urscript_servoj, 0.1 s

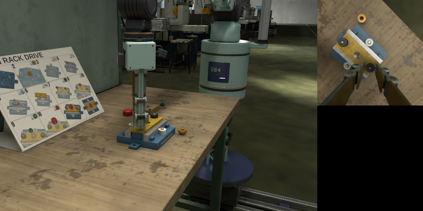R joints 1 68 53 0 59 -127, 1076 -25 85, 0 0 -100, 81 59 0, 35. Torso joints 235. Base. Camera 1849 387 401, -87 -39 -30, -41 91 1
servoj([0.0233, 1.1877, 0.9188, -0.0020, 1.0365, -2.2221])
rq_move(205)
set_torso([0.235])
set_base([0.000, 0.000, 0.0000])

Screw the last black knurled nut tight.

servoj([0.0233, 1.1877, 0.9187, -0.0020, 1.0365, -2.2134])
rq_move(232)
set_base([0.000, 0.000, 0.0001])
